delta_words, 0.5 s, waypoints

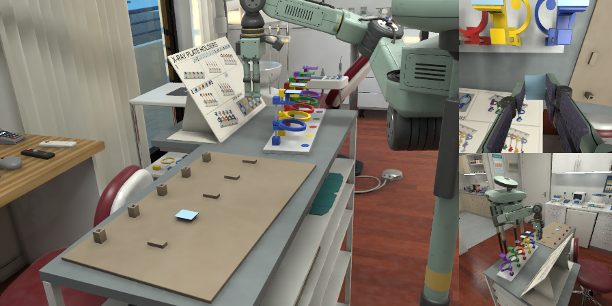R 50 303 1259, -2 100 0, -30 0 -96, 30. Base. Camera 468, -3 37 93, 100 7 0

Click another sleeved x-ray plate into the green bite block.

R right 140 up 52 away 131 tipaway 1 cw 1 close 8 B500500500
